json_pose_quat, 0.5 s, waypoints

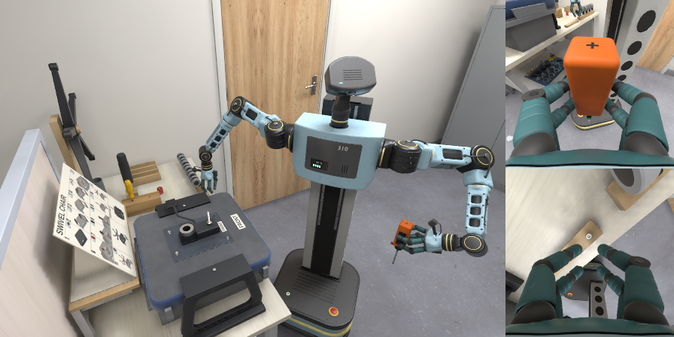R 21 -635 714, 0 2 -100, -99 -13 0, 20, tips 19 -18 132, 19 19 131, -19 18 131, -19 -18 131. L 110 307 815, -21 -89 -40, -97 23 0, 35, tips 18 27 130, 19 -24 130, -19 -25 130, -19 26 131. Base. Camera 1077 141 1635, -77 -37 -52, -43 90 -2
{"right": {"position": [0.021, -0.635, 0.714], "rotation": [0.007, -0.753, 0.658, 0.006], "gripper": 0.020, "thumb": [0.019, -0.018, 0.132], "index": [0.019, 0.019, 0.131], "middle": [-0.019, 0.018, 0.131], "ring": [-0.019, -0.018, 0.131]}, "left": {"position": [0.110, 0.307, 0.815], "rotation": [0.429, 0.520, -0.655, 0.342], "gripper": 0.035, "thumb": [0.018, 0.027, 0.130], "index": [0.019, -0.024, 0.130], "middle": [-0.019, -0.025, 0.130], "ring": [-0.019, 0.026, 0.131]}, "base": [0.000, 0.000, 0.000]}

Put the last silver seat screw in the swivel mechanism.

{"right": {"position": [0.024, -0.642, 0.677], "rotation": [0.001, -0.750, 0.662, 0.000], "index": [0.019, 0.019, 0.132]}, "left": {"rotation": [0.430, 0.520, -0.654, 0.342], "gripper": 0.021, "thumb": [0.017, -0.001, 0.119], "index": [0.022, 0.015, 0.109], "middle": [-0.016, 0.016, 0.106], "ring": [-0.015, -0.013, 0.112]}}
